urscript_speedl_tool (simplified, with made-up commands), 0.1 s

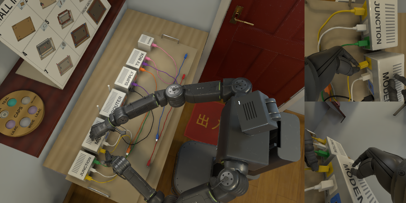R -265 1291 364, -42 88 -23, -77 -48 -42, 0, tips 12 33 102, 13 50 105, 5 37 62, -8 34 55, -18 33 50. L -207 1342 302, -39 41 82, 17 -85 50, 0, tips 11 -33 104, 13 -47 106, 6 -37 57, -8 -33 52, -18 -33 47. Base. Camera 1397, 3 91 41, 100 -3 0

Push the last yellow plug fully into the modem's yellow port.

right: speedl(in_tool([-0.004, -0.013, 0.004, 0.00, 0.00, 0.00]), a=5)
right: rq_move(183)
right: set_thumb([0.000, 0.000, 0.000])
right: set_index([0.000, 0.000, 0.000])
right: set_middle([0.000, 0.000, 0.000])
right: set_ring([0.000, 0.000, 0.000])
right: set_little([0.000, 0.000, 0.000])
left: speedl(in_tool([0.009, -0.005, 0.007, 0.00, 0.00, 0.00]), a=5)
left: rq_move(254)
left: set_thumb([0.000, 0.000, 0.000])
left: set_index([0.000, 0.000, 0.000])
left: set_middle([0.000, 0.000, 0.000])
left: set_ring([0.000, 0.000, 0.000])
left: set_little([0.000, 0.000, 0.000])
set_base([0.000, 0.000, 0.00])
